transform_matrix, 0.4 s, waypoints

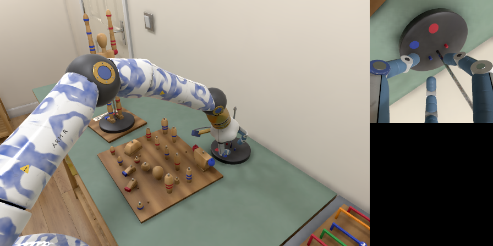R 740 197 59, 48 11 -87, 79 38 48, 44, tips 0 -29 146, 26 15 147, -26 15 147. Base. Camera 204 -283 624, 48 67 -56, 81 -59 -1
matrix: -0.384 0.789 0.480 0.740 0.919 0.378 0.114 0.197 -0.092 0.484 -0.870 0.059; gripper: 0.044; thumb: 0.000 -0.029 0.146; index: 0.026 0.015 0.147; middle: -0.026 0.015 0.147
base: 0.000 0.000 0.000

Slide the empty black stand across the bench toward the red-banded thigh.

matrix: -0.385 0.785 0.485 0.771 0.918 0.378 0.116 0.194 -0.092 0.490 -0.867 0.054; thumb: 0.000 -0.030 0.146
